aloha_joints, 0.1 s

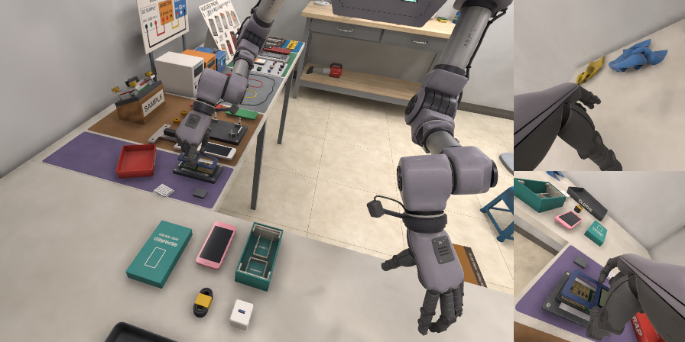R joints -27 26 113 7 -49 23, 349 -400 47, 1 -5 -100, 99 -11 2, 26, tips 15 18 109, 23 75 110, 5 45 63, -12 43 56, -28 40 51. L joints 25 -8 78 152 72 -144, 619 152 97, 1 0 -100, -83 -55 -1, 96, tips 15 12 123, 26 -105 124, 5 -106 125, -16 -106 122, -40 -102 103. Torso joints 597. Base. Camera 942 -80 585, -74 -17 -65, -29 96 8
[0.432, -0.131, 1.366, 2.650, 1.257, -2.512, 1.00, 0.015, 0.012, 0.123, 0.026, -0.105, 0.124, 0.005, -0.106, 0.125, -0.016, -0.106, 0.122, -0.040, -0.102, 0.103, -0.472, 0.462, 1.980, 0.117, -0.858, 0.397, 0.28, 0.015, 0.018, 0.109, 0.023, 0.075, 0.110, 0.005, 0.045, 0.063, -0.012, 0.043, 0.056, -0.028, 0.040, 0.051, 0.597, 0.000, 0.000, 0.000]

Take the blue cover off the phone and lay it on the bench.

[0.431, -0.131, 1.366, 2.650, 1.257, -2.512, 1.00, 0.015, 0.012, 0.123, 0.026, -0.105, 0.124, 0.005, -0.106, 0.125, -0.016, -0.106, 0.122, -0.040, -0.102, 0.103, -0.480, 0.480, 2.009, 0.122, -0.879, 0.414, 0.12, 0.018, 0.034, 0.104, 0.022, 0.059, 0.103, 0.005, 0.045, 0.063, -0.012, 0.043, 0.056, -0.028, 0.040, 0.051, 0.597, 0.000, 0.000, 0.000]
